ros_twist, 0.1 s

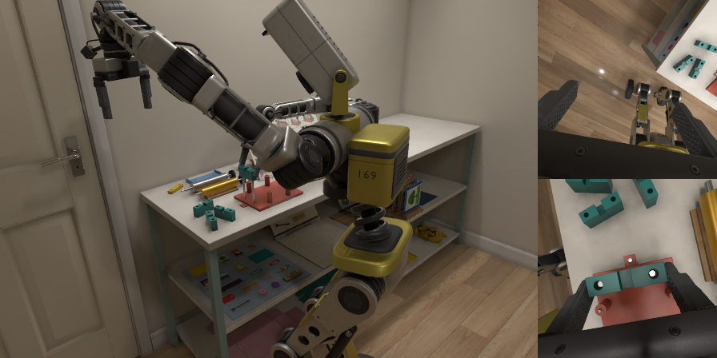R 429 -122 132, 14 40 -90, 95 -33 0, 79. L 458 316 442, 0 0 -100, 0 -100 0, 110. Base. Camera -324 925 622, 50 -78 -38, -85 -52 -5

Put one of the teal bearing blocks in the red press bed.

right_twist: {linear: {x: 0.002, y: 0.001, z: -0.125}, angular: {x: 0.00, y: 0.00, z: 0.00}}
right_gripper: {position: 0.067}
left_twist: {linear: {x: 0.000, y: 0.000, z: 0.000}, angular: {x: 0.00, y: 0.00, z: 0.00}}
left_gripper: {position: 0.110}
cmd_vel: {linear: {x: 0.000, y: 0.000}, angular: {z: 0.00}}
